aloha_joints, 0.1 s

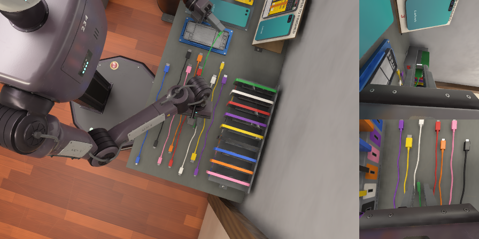R joints 21 3 -59 70 6 -96 129, 433 -36 34, 9 -41 -91, -99 -16 -3, 21. L joints -2 55 -68 72 56 32 156, 420 316 85, 88 -46 -8, 8 -3 100, 16. Torso joints 899. Base. Camera 428 -171 1334, -4 10 -99, 95 31 0
[-0.037, 0.960, -1.179, 1.255, 0.970, 0.553, 2.729, 0.14, 0.369, 0.052, -1.021, 1.230, 0.096, -1.682, 2.253, 0.19, 0.899, 0.000, 0.000, 0.000]

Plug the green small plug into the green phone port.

[-0.037, 0.960, -1.179, 1.257, 0.971, 0.553, 2.728, 0.00, 0.371, 0.026, -1.002, 1.165, 0.083, -1.651, 2.226, 0.19, 0.899, 0.000, 0.000, 0.000]
